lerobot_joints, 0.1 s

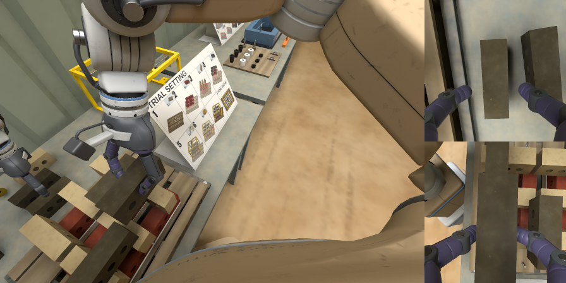R joints 110 -8 -87 85 -72 33 147, 268 75 294, -26 26 -93, 71 71 0, 33, tips 0 -24 145, 0 25 146. L joints 102 26 -135 66 -67 23 -10, 444 396 111, -12 14 -98, 76 65 0, 53, tips 0 35 146, 0 -35 147. Torso joints 601. Base. Camera 89 -21 612, 57 -19 -80, -31 -95 0
{"right_j1.pos": 110.2, "right_j2.pos": -7.8, "right_j3.pos": -87.4, "right_j4.pos": 84.8, "right_j5.pos": -72.3, "right_j6.pos": 33.0, "right_j7.pos": 146.6, "right_grip.pos": 26, "right_thumb_x.pos": 0.0, "right_thumb_y.pos": -24.1, "right_thumb_z.pos": 145.1, "right_index_x.pos": 0.0, "right_index_y.pos": 25.4, "right_index_z.pos": 146.2, "left_j1.pos": 101.7, "left_j2.pos": 26.2, "left_j3.pos": -135.4, "left_j4.pos": 66.5, "left_j5.pos": -67.3, "left_j6.pos": 22.9, "left_j7.pos": -10.0, "left_grip.pos": 42, "left_thumb_x.pos": 0.0, "left_thumb_y.pos": 35.0, "left_thumb_z.pos": 146.2, "left_index_x.pos": 0.0, "left_index_y.pos": -34.8, "left_index_z.pos": 146.8, "t1.pos": 600.8, "forward.pos": 0.0, "left.pos": 0.0, "turn_left.pos": 0.0}

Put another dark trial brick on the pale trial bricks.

{"right_j1.pos": 107.9, "right_j2.pos": -7.8, "right_j3.pos": -88.6, "right_j4.pos": 85.7, "right_j5.pos": -71.2, "right_j6.pos": 30.8, "right_j7.pos": 146.6, "right_grip.pos": 14, "right_thumb_x.pos": 0.0, "right_thumb_y.pos": 6.5, "right_thumb_z.pos": 130.4, "right_index_x.pos": 0.0, "right_index_y.pos": -18.5, "right_index_z.pos": 122.6, "left_j1.pos": 97.6, "left_j2.pos": 26.6, "left_j3.pos": -132.7, "left_j4.pos": 63.0, "left_j5.pos": -67.9, "left_j6.pos": 21.0, "left_j7.pos": -11.4, "left_grip.pos": 42, "left_thumb_x.pos": 0.0, "left_thumb_y.pos": 34.9, "left_thumb_z.pos": 146.3, "left_index_x.pos": 0.0, "left_index_y.pos": -34.7, "left_index_z.pos": 146.9, "t1.pos": 601.8, "forward.pos": 0.1, "left.pos": -0.1, "turn_left.pos": 0.0}
